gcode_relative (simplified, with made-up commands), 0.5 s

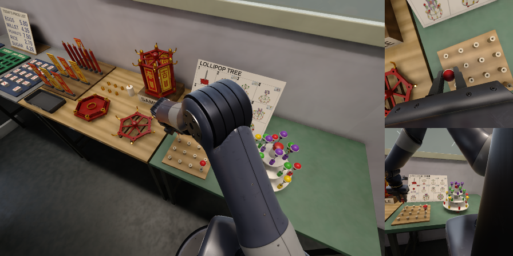R 419 450 102, 34 -2 -94, -3 -100 1, 25. Base. Camera 9 187 756, 55 26 -80, 42 -91 0

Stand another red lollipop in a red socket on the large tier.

G91 G1 X-30.8 Y-54.0 Z77.9 A0.1 B0.0 C-7.4 S19.4
